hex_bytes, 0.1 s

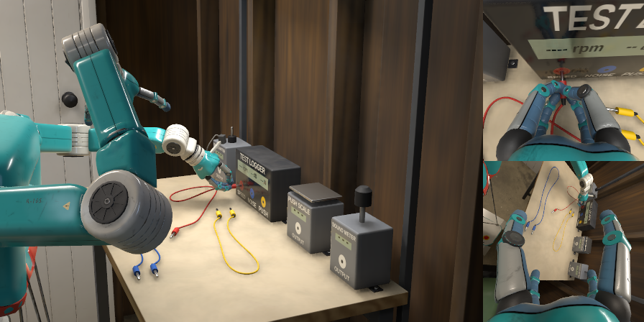R -212 236 1161, 10 62 78, 98 -18 2, 126, tips 0 -73 123, 72 0 123, 0 72 123, -72 0 123. L -37 574 1797, 70 67 25, 69 -52 -51, 3, tips 0 1 120, 6 0 123, 0 -15 122, -14 0 122. Base. Camera 632, 0 27 96, 100 0 0

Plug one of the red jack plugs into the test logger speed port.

80080080080080080000080080080080080080080080080080080080080C80F811800800800FFF8007E47E57E78007DA80081F7DA81A8007E0800800800
